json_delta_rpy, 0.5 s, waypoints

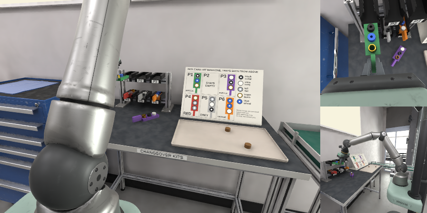R 626 231 227, 48 0 -87, 0 -100 0, 11. Base. Camera -149 -199 385, 91 22 -35, 24 -97 1

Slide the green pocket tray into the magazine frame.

{"arm": {"position": {"x": 80.3, "y": 1.7, "z": -5.4}, "rotation": {"roll": 0.0, "pitch": -0.2, "yaw": 0.0}, "grip": 0.00}, "base": {"forward": 0.0, "left": 0.1, "turn_left": 0.0}}
